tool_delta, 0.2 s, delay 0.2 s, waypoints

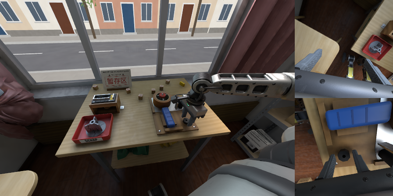R 194 392 303, 1 100 0, -24 0 97, 44. L -460 155 187, 0 100 0, 91 0 42, 110. Base. Head -25 40. Camera 427, 0 64 77, 100 0 0

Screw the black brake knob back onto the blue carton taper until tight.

R500500509500501499500 L499499500 B500500500 E502500
